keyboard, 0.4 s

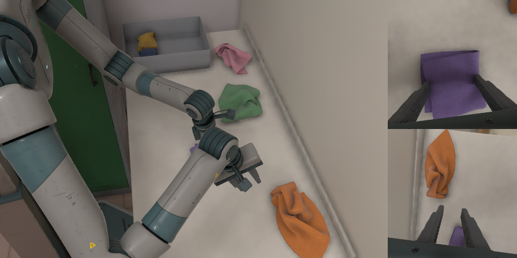R 140 858 596, 36 90 25, -88 42 -22, 40. L 59 997 805, 20 98 6, 19 2 -98, 100. Base. Camera 1029, -1 73 68, 100 1 0

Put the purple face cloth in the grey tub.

L> f2 w1 x3
